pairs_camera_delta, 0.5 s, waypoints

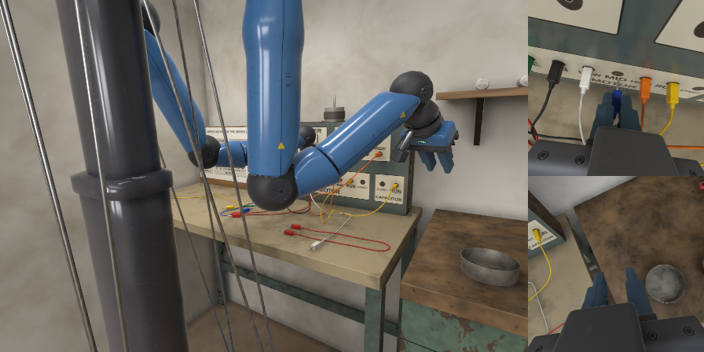R 410 -26 681, 58 61 54, 59 15 -79, 27. L 225 3 1089, 43 59 68, 80 9 -59, 12. Base. Camera 373, -5 -98 -22

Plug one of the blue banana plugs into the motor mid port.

R: position x=+0 y=+0 z=-1 | L: position x=+2 y=+7 z=+6 rotation rx=+0.0 ry=+0.1 rz=+0.0 grip=-12 | base forward=+0 left=+0 turn_left=+0.0
